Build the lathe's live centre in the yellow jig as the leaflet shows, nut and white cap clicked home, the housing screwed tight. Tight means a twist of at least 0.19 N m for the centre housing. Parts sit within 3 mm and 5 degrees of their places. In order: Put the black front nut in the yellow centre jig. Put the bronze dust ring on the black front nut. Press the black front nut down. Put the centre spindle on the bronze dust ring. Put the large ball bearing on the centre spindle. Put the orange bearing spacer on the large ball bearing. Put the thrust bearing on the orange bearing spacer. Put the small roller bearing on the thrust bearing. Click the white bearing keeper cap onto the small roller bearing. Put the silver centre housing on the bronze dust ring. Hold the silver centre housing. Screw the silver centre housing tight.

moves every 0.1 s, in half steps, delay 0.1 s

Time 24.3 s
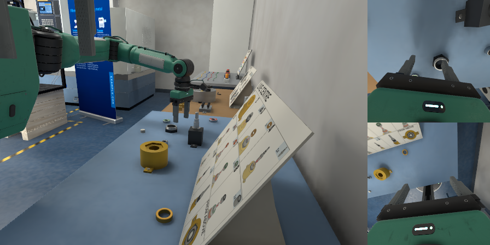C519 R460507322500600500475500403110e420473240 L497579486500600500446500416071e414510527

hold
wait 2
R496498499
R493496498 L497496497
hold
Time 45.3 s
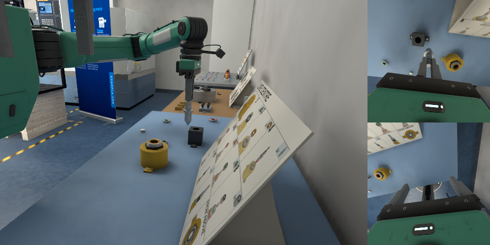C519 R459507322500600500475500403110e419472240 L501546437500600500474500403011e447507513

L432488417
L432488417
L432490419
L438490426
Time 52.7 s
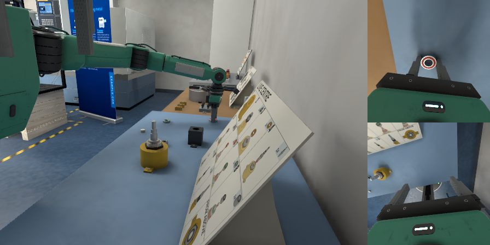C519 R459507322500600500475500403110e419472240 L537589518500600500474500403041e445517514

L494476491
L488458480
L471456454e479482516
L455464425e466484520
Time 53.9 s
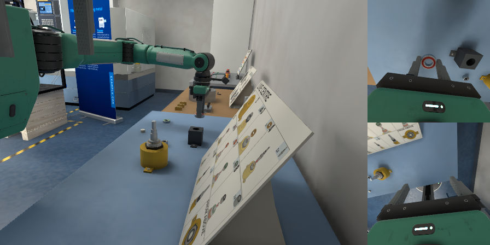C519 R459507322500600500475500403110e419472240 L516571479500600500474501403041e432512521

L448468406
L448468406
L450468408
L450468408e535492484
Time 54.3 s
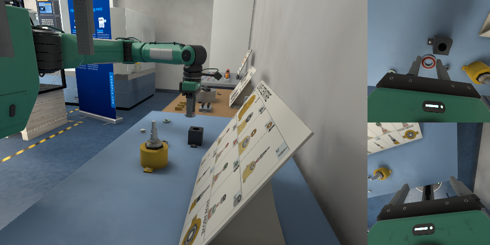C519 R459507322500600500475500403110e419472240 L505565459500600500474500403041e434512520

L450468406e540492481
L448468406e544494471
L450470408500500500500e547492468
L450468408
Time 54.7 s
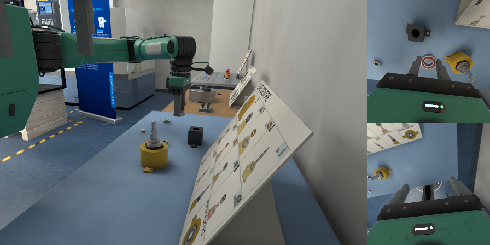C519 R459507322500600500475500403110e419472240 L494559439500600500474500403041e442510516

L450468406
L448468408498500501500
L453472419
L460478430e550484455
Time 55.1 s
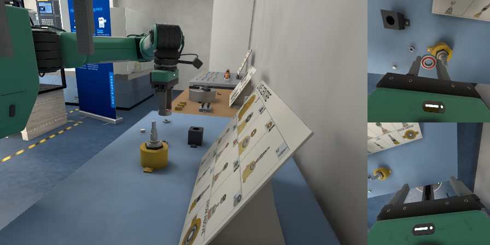C519 R459507322500600500475500403110e419472240 L482552417500600500474500403041e457507504

L475494455
L488508478
L494508493
L496502499
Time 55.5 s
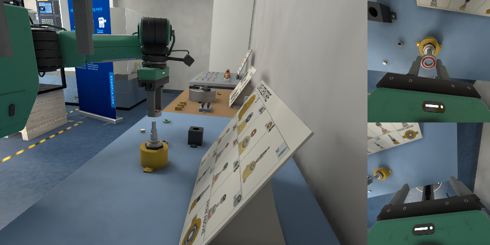C519 R459507321500600500475500403110e419472240 L477551409500600500474500403041e462506500

hold
L498498499
hold
hold
hold
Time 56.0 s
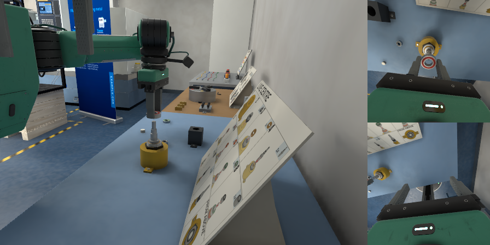C519 R459507321500600500475500403110e419472240 L477552408500600500474500403041e462506500

hold
hold
L498498501
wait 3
L498502499
L498508499
L498520499
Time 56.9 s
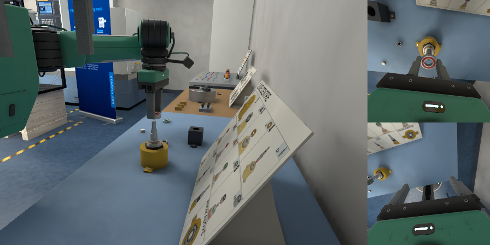C519 R459507322500600500475500403110e419472240 L477552409499600500474500403041e462507500

L498530499
L496536501
L496538501
L498536499
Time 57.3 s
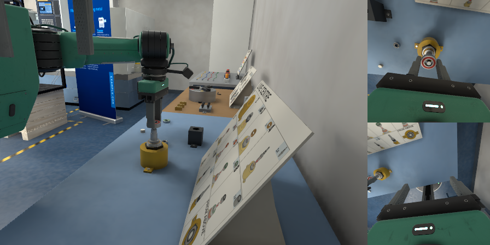C519 R459507322500600500475500403110e419472240 L477560409499600500474500403041e461509500

L498538499
L498536501
L498532501
L498518501
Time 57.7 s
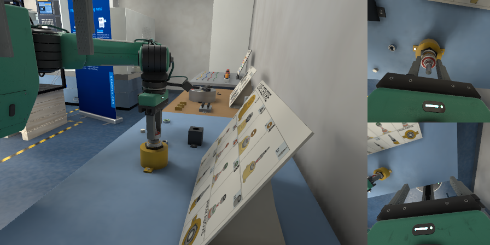C519 R459507321500600500475500403110e419472240 L477568409499600500474499403041e461513501

hold
hold
hold
L498502499502500499517
hold
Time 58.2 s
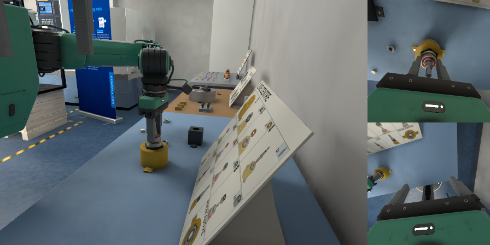C519 R459507321500600500475500403110e419472240 L477569409500600500474499403041e461514501

hold
hold
L496484501
L498462501
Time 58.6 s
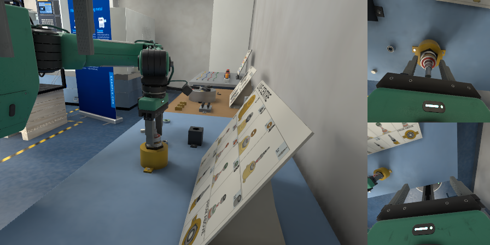C519 R459507322500600500475500403110e419472240 L477570409500600500474500403058e462514500

Re500502500 L499438498e502472499
Re500502500 L499416498e501464498
L521426509500500500500e499472498
L556460524
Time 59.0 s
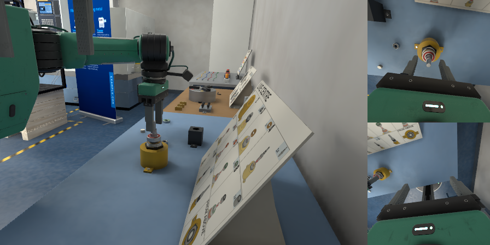C519 R459507322500600500475500403110e419472240 L477558409500600500474500403058e462509500

L582492536
L592506541
L592512541
L592512541
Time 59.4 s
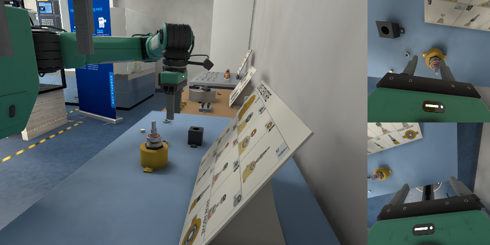C519 R459507322500600500475500403110e419472240 L494553416499600500474500403058e460508502

L594510541501500498497
L594510541e511500489
L593512539e519498480
L593512539e521500478
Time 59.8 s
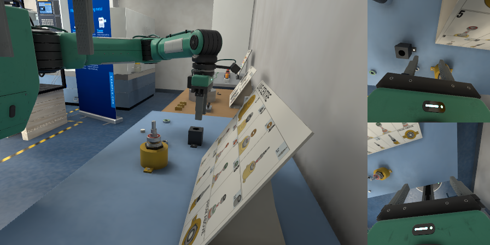C519 R459507322500600500475500403110e419472240 L514556425499600500474500403055e461509501

L593512539
L595510536
L598510531
L599510521
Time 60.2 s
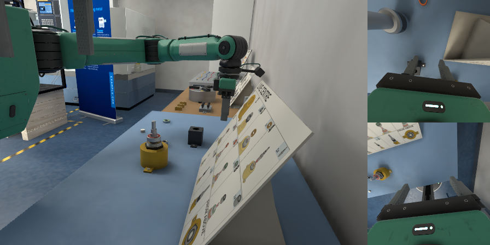C519 R459507322500600500475500403110e419472240 L536559433500600500474500403055e466510496

L602512508500500500497
L602514495e557502412
L592528489501500498500e554504409
L578550489
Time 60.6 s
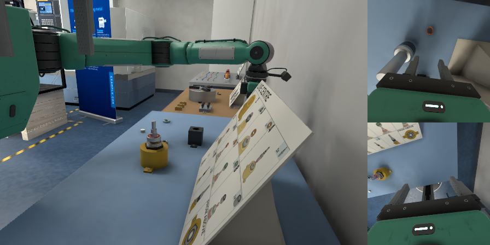C519 R459507322500600500475500403110e419472240 L558562436498600499474498403052e476511481

L554566492
L526572495
L506562498
L499544498
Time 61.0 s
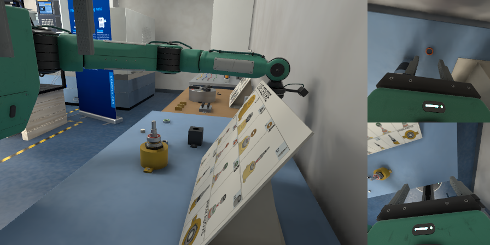C519 R459507321500600500475500403110e419472240 L571575434499600499475499403052e483516467

L498522499
hold
L498498499
hold
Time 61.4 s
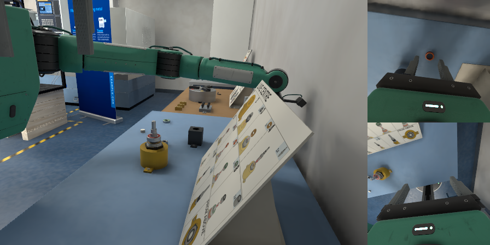C519 R459507322500600500475500403110e419472240 L571582434500600499475499403052e483519467

hold
hold
L499512496
L498526494
L496532495
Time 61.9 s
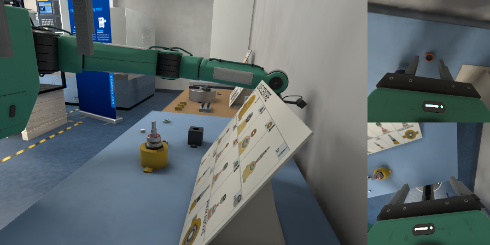C519 R459507322500600500475500403110e419472240 L571584434500600499475499403052e483520466

L497530497
L498516499
L498502499
hold
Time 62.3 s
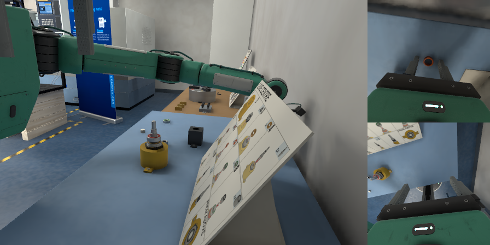C519 R459507322500600500475500403110e419472240 L571589434500600500475499403052e483523465

hold
L498498499500500500460
L498498499500500500460
L496498499502500499460
L496496499502500499474
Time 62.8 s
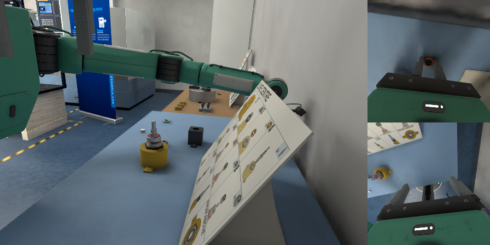C519 R459507322500600500475500403110e419472240 L571589433500600500475500403026e483523465

L496492499
L498472499
L498448501e503474497
L496418499e502460501
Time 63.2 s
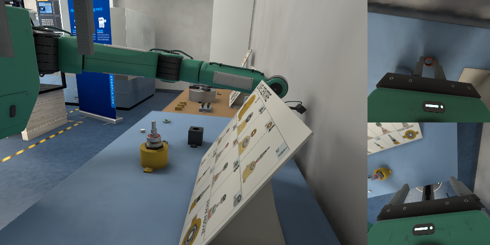C519 R459507322500600500475500403110e419472240 L571585433500600500475500403026e483522465

L490400501e502456506
L470402504e489460530
L444416507e476468556
L417442508498500501500e461482577
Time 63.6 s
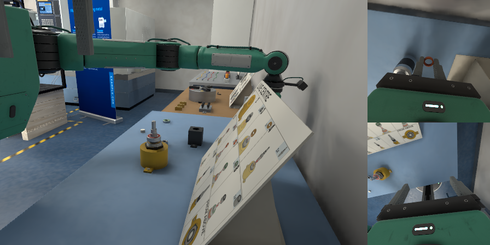C519 R459507321500600500475500403110e419472240 L567566434500600501474501403026e482512470

L399468509e452492583
L391484503e452496575
L392486490
L394486475
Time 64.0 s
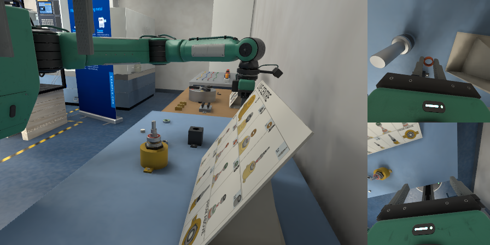C519 R459507322500600500475500403110e419472240 L543558435501600500474500403026e469509492

L395486466
L396484460
L397484457
L397486457e484494517
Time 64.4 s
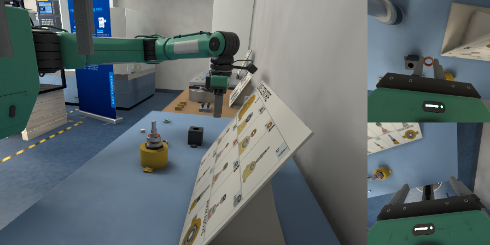C519 R459507322500600500475500403110e419472240 L524556428501600500474500403026e463509498

L399486455e487492514
L397484456e493492506
L399484455
L399484455
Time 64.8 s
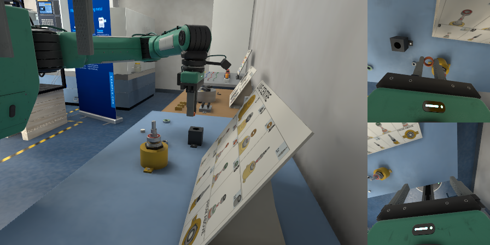C519 R459507322500600500475500403110e419472240 L502553419501600500474500403026e460508502

L399486457
L408486461
L423490467
L451502478
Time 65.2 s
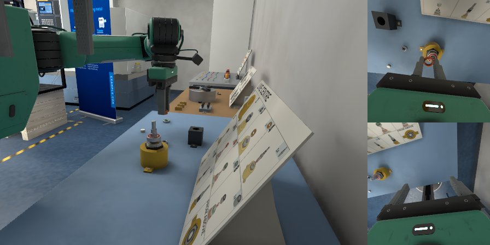C519 R459507322500600500475500403110e419472240 L482550411500600500474500403026e461507501

L476512488
L490512494
L495504497
hold
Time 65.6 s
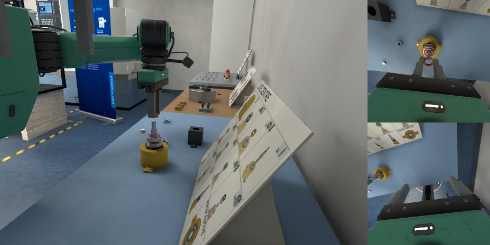C519 R459507322500600500475500403110e419472240 L477552409499600500474500403026e462507500

hold
L498498499499500498500
hold
hold
L500502500
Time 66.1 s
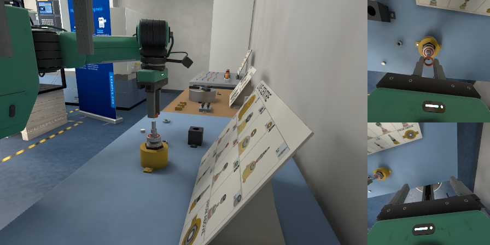C519 R459507322500600500475500403110e419472240 L477552409500600500474500403026e462507500

L500508500
L500518500
L499524498
L498528499
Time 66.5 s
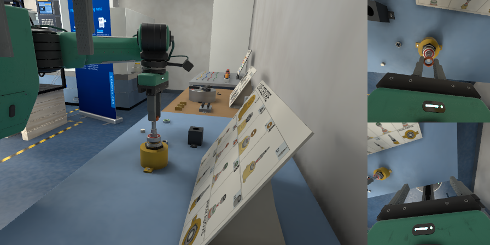C519 R459507322500600500475500403110e419472240 L477555409500600500474500403026e462508500

L496532499e500508500
L498532501e500506500
L498530501
L498530501
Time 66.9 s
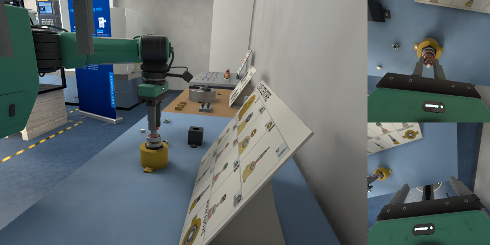C519 R459507322500600500475500403110e419472240 L477562409500600500474500403026e462510500

L498526499
L498516501
hold
hold
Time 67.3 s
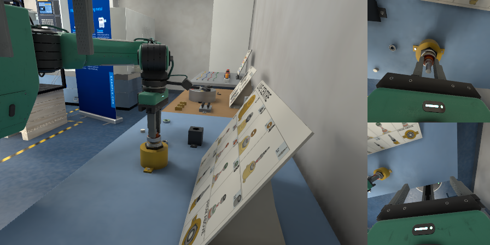C519 R459507321500600500475500403110e419472240 L477566409500600500474500403026e461512501

L498500501500500500518
hold
hold
L498498499
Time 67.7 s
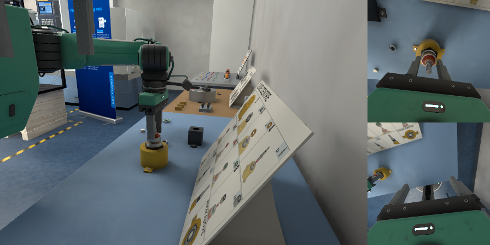C519 R459507322500600500475500403110e419472240 L477567409500600500474500403044e461512501

L498484499
L498462499
L498436501
L498412501
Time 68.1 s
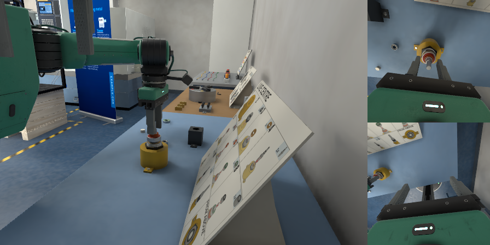C519 R459507322500600500475500403110e419472240 L477562409500600500474500403044e461511501

L498426523500500500503
L498468561
L498504592
L499524602
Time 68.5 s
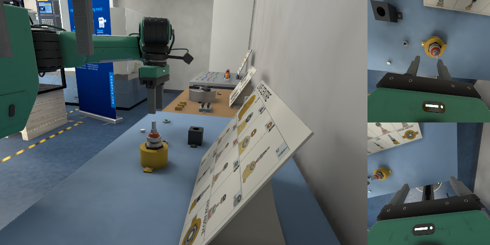C519 R459507321500600500475500403110e419472240 L478550418500600499474500403047e456507505

L498532600
L498534600502500501500
L498532598502500501504
L500532598
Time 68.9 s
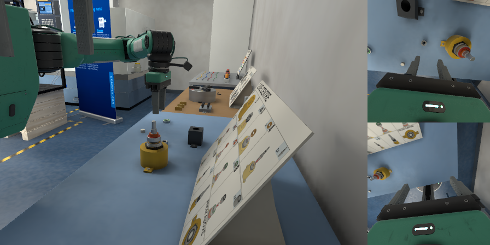C519 R459507322500600500475500403110e419472240 L478557440500600500474500403047e435510520

L498532598
L498532598
L498532598500500500504e421500522
L500532598e429504515
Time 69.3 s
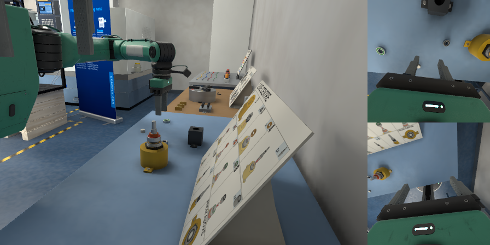C519 R459507322500600500475500403110e419472240 L478565462500600500474500403055e414510527

L500532598e437502511
L498530598e444498509
L498532600502500499503e450496505
L500532598e461494502
